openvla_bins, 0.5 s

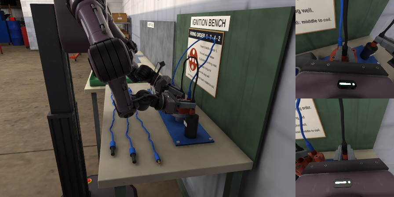R 182 24 831, 97 8 24, 19 36 -91, 15. L 159 -25 974, 87 48 -9, -29 35 -89, 16. Base. Camera 487, 0 -93 -37

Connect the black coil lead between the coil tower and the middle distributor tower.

127 137 132 128 128 128 0 127 137 132 128 128 128 0 128 128 128
